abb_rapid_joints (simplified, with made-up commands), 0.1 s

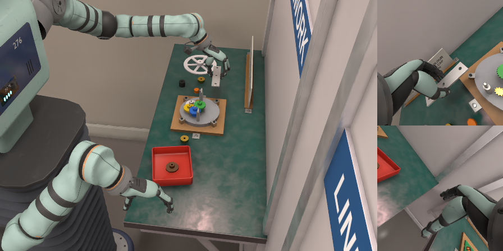R joints 17 14 -22 126 49 -118 58, 408 -114 163, 0 0 -100, 96 26 0, 81, tips 13 -10 103, 18 89 104, 3 90 105. L joints 7 50 7 85 72 -67 19, 461 511 98, 3 -8 -100, -99 -12 -2, 23, tips 13 -21 104, 20 -56 105, 5 -56 105. Torso joints 334. Base. Camera 614 -592 928, -16 70 -70, 97 23 1
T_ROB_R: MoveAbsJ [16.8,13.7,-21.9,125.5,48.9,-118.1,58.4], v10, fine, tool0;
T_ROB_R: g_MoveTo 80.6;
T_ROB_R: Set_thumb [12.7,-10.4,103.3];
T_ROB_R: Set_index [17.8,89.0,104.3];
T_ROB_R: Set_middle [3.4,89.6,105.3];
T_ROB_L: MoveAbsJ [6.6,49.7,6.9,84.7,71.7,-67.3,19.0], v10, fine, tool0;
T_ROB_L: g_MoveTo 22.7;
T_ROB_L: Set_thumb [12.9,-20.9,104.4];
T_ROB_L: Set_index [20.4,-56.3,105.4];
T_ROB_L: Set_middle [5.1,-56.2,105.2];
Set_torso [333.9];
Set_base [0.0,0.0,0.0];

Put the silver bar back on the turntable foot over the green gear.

T_ROB_R: Set_thumb [12.6,-10.3,103.3];
T_ROB_R: Set_middle [3.4,89.5,105.3];
T_ROB_L: MoveAbsJ [4.5,52.1,6.4,96.1,70.7,-73.9,30.7], v500, fine, tool0;
T_ROB_L: g_MoveTo 7.7;
T_ROB_L: Set_thumb [13.7,-31.4,102.4];
T_ROB_L: Set_index [19.7,-51.2,104.3];
T_ROB_L: Set_middle [4.8,-50.3,103.2];
Set_base [0.1,-0.1,0.0];
